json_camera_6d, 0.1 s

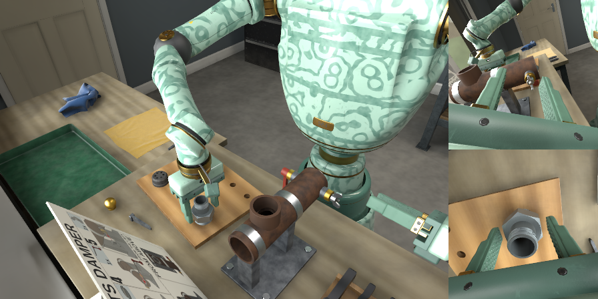R -51 135 744, 6 79 61, -77 43 -47, 62. L 270 91 565, -71 -41 58, 61 4 79, 47. Base. Camera 609, -5 -79 -62
{"right": {"position": [-0.051, 0.135, 0.744], "rotation": [0.631, 0.443, -0.637, -0.773, 0.427, -0.469], "gripper": 0.062}, "left": {"position": [0.270, 0.091, 0.565], "rotation": [0.346, -0.912, -0.218, 0.614, 0.044, 0.788], "gripper": 0.047}, "base": [0.000, 0.000, 0.000]}

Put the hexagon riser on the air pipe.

{"right": {"position": [-0.050, 0.141, 0.748], "rotation": [0.631, 0.442, -0.637, -0.773, 0.423, -0.472], "gripper": 0.062}, "left": {"position": [0.270, 0.092, 0.565], "rotation": [0.346, -0.912, -0.219, 0.614, 0.044, 0.788], "gripper": 0.047}, "base": [0.000, 0.000, 0.000]}
